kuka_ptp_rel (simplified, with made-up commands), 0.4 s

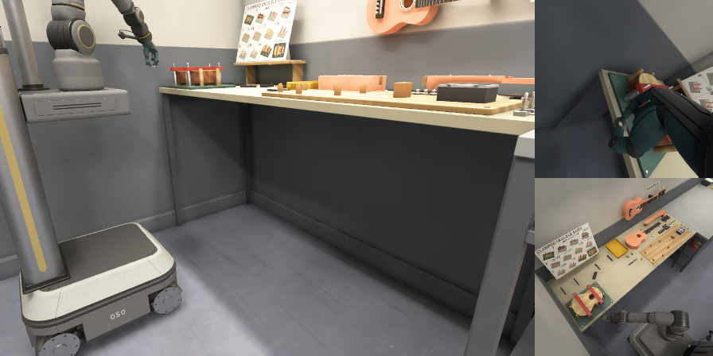R joints -38 7 1 118 -6 18 9, 400 287 899, 0 0 -100, 81 59 0, 9, tips 14 24 91, 15 52 92, 5 38 53. Torso joints 460. Base. Camera -129 -1201 877, 59 74 -32, 78 -62 -1

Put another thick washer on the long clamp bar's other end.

PTP_REL {A1 -0.07, A2 -0.06, A3 -0.04, A4 0.28, A5 -0.10, A6 -0.22, A7 0.13}
GRIP(0.0)
SET_torso({t1 36.5})
